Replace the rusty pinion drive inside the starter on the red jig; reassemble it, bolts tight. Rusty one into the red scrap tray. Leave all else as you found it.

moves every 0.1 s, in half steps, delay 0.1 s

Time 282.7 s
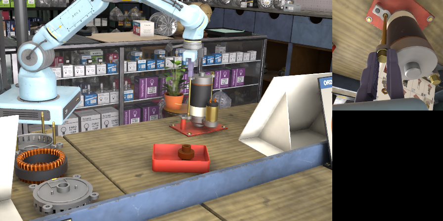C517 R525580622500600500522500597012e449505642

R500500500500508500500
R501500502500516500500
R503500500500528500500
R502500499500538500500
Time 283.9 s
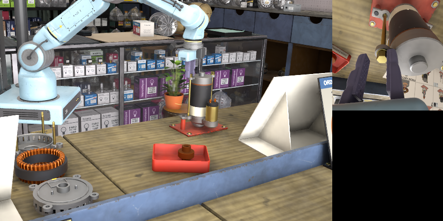C517 R525580622500600500549500587033e450506644

R499500498498500501532
hold
R499500498500500500500
hold
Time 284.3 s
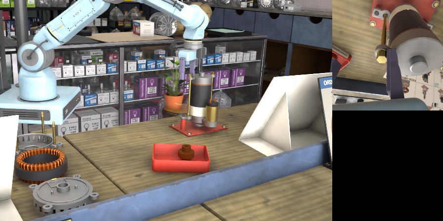C517 R525580622500600500549500587072e450506644

R499498498
R501486502
R502470503
R494450505
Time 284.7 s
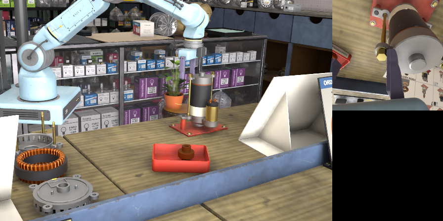C517 R525578622500600500549500587072e450506644

R482438503
R461438508
R443446511
R439454512
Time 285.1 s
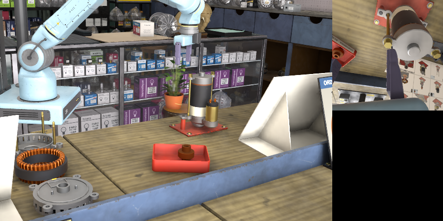C517 R521567623500600500549500587072e444499645

R445464510
R461492508
R476516506
R490518503
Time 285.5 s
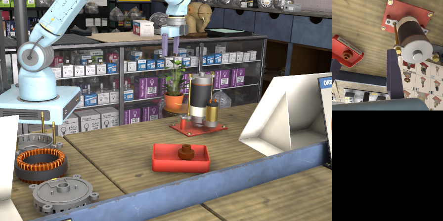C517 R509560625500600500549500587072e433490647

hold
hold
hold
hold
